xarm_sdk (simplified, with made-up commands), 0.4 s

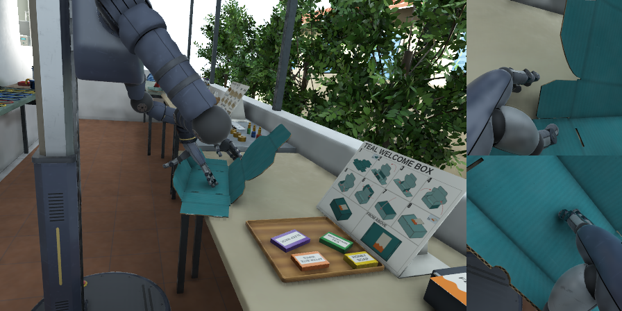R 283 -25 829, -40 6 -91, 90 -13 -41, 96, tips 17 -31 114, 27 144 97, 8 161 92, -18 146 97, -40 123 85. L 494 168 849, -31 -83 -46, -95 32 5, 72, tips 17 -35 123, 23 -120 117, 4 -125 121, -14 -122 116, -32 -112 97. Base. Camera 36 -1048 1234, 37 89 -28, 93 -35 11
right.set_servo_cartesian([283.3, -24.9, 828.8, -155.9, -0.2, 82.0])
right.set_gripper_position(850)
right.move_thumb(17.3, -31.2, 113.8)
right.move_index(26.9, 143.7, 96.7)
right.move_middle(7.7, 161.1, 91.6)
right.move_ring(-17.7, 145.7, 96.6)
right.move_little(-39.8, 123.0, 85.1)
left.set_servo_cartesian([493.6, 168.4, 848.8, 174.2, -62.2, -103.7])
left.set_gripper_position(640)
left.move_thumb(16.5, -35.4, 123.0)
left.move_index(22.8, -120.0, 117.5)
left.move_middle(4.0, -125.3, 121.3)
left.move_ring(-14.5, -121.9, 115.8)
left.move_little(-32.0, -112.1, 96.9)
base.move(0.0, 0.0, 0.0)

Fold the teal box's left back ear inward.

right.set_servo_cartesian([281.0, -26.5, 823.5, -152.9, 0.0, 82.2])
right.move_thumb(17.7, -31.4, 114.2)
right.move_index(26.9, 143.4, 97.2)
right.move_middle(7.7, 155.9, 98.4)
right.move_ring(-17.7, 145.3, 97.2)
right.move_little(-39.9, 123.3, 84.7)
left.set_servo_cartesian([448.6, 145.7, 847.5, 174.0, -61.5, -103.5])
left.set_gripper_position(635)
left.move_thumb(16.7, -35.4, 123.0)
left.move_index(22.8, -121.5, 116.4)
left.move_middle(4.0, -124.5, 121.2)
left.move_ring(-14.5, -122.1, 115.7)
left.move_little(-32.1, -112.2, 96.9)
base.move(0.1, 0.0, 0.0)
